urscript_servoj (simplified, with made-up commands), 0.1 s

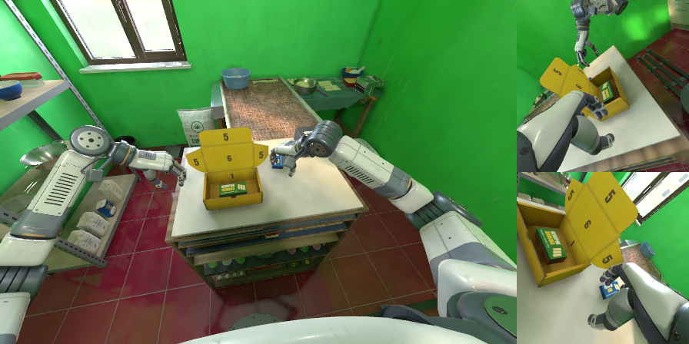R joints 50 46 -47 114 51 -73 18, 564 -167 130, 12 -4 -99, 84 54 8, 66, tips 15 6 124, 24 87 125, 6 88 126, -10 40 66, -21 39 59. L joints 44 43 -26 96 91 -89 -46, 531 211 142, 2 -10 -99, -16 98 -10, 36, tips 15 -21 124, 23 -72 125, 6 -73 125, -10 -40 66, -21 -39 60. Torso joints 719. Base. Head -9 46. Camera 130 -12 571, 69 -10 -72, -15 -99 0
right: servoj([0.8713, 0.8018, -0.8116, 1.9848, 0.8847, -1.2790, 0.3152])
right: rq_move(79)
right: set_thumb([0.015, 0.006, 0.124])
right: set_index([0.024, 0.087, 0.125])
right: set_middle([0.006, 0.088, 0.126])
right: set_ring([-0.010, 0.040, 0.066])
right: set_little([-0.021, 0.039, 0.059])
left: servoj([0.7650, 0.7520, -0.4608, 1.6827, 1.5864, -1.5503, -0.8083])
left: rq_move(159)
left: set_thumb([0.015, -0.021, 0.124])
left: set_index([0.023, -0.072, 0.125])
left: set_middle([0.006, -0.073, 0.125])
left: set_ring([-0.010, -0.040, 0.066])
left: set_little([-0.021, -0.039, 0.060])
set_torso([0.719])
set_base([0.000, 0.000, 0.0000])
set_head([-0.1486, 0.8008])

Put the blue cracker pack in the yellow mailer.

right: servoj([0.8695, 0.9160, -0.7681, 1.8892, 1.1206, -1.1616, -0.0358])
right: set_thumb([0.015, 0.007, 0.124])
right: set_middle([0.006, 0.088, 0.125])
left: servoj([0.7660, 0.7516, -0.4615, 1.6798, 1.5861, -1.5512, -0.8101])
left: rq_move(160)
left: set_index([0.023, -0.073, 0.125])
left: set_ring([-0.010, -0.040, 0.065])
set_base([0.000, 0.000, 0.0001])
set_head([-0.1465, 0.8006])
